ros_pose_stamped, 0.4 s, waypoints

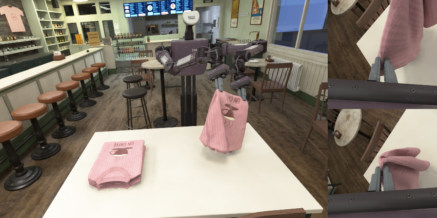R 726 109 426, 69 -2 -72, -56 -66 -51, 4. L 632 264 330, 69 -3 -72, -56 -66 -51, 7. Base. Camera 1638 -106 752, -91 -8 -42, -5 100 -7
right_pose: {position: {x: 0.7264, y: 0.1090, z: 0.4265}, orientation: {x: -0.843, y: 0.388, z: -0.342, w: 0.145}}
right_gripper: {position: 0.0043}
left_pose: {position: {x: 0.6316, y: 0.2643, z: 0.3300}, orientation: {x: -0.842, y: 0.388, z: -0.347, w: 0.143}}
left_gripper: {position: 0.0071}
base: {forward: 0.0000, left: 0.0000, turn_left: 0.000}

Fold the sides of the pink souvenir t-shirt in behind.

right_pose: {position: {x: 0.7160, y: 0.0901, z: 0.3877}, orientation: {x: -0.844, y: 0.387, z: -0.342, w: 0.144}}
right_gripper: {position: 0.0016}
left_pose: {position: {x: 0.6210, y: 0.2451, z: 0.2915}, orientation: {x: -0.842, y: 0.388, z: -0.347, w: 0.143}}
left_gripper: {position: 0.0076}
